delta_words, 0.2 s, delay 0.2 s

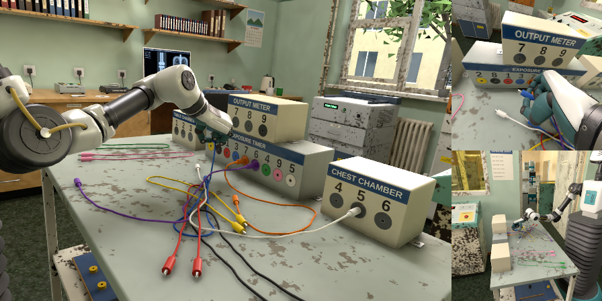R -16 217 817, -5 91 42, 97 -6 24, 0, tips 18 36 104, 18 58 109, 6 45 62, -11 43 55, -22 43 50. Base. Camera 1109, 2 27 96, 100 -8 0

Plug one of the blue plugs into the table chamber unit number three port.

R down 1 near 2t501511495i503486491m500500500r500500501l501499500
